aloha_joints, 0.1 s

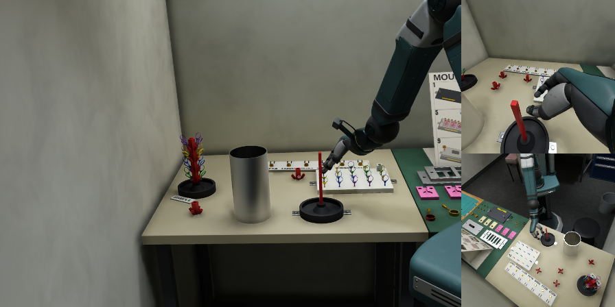R joints 11 22 130 -25 55, 599 -67 119, 51 40 -76, 62 -78 1, 13, tips 15 27 125, 15 67 125, 7 44 74. Torso joints 577. Base. Camera -373 868 653, 79 -51 -34, -57 -82 -8
[0.190, 0.380, 2.272, -0.436, 0.952, 0.14, 0.015, 0.027, 0.125, 0.015, 0.067, 0.125, 0.007, 0.044, 0.074, 0.577, 0.000, 0.000, 0.000]

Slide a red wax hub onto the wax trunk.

[0.169, 0.527, 2.020, -0.315, 0.945, 0.16, 0.016, 0.026, 0.125, 0.015, 0.067, 0.125, 0.007, 0.044, 0.074, 0.577, 0.000, 0.000, 0.000]
